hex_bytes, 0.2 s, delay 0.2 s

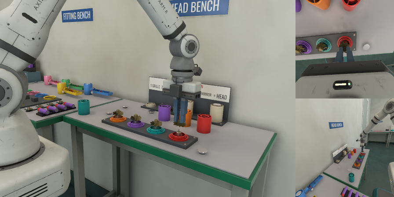R 107 237 699, 0 100 -1, 79 0 -61, 11. Camera 315, 0 24 97, 100 -2 0

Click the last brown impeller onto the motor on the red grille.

7F87FC847800800800FF1
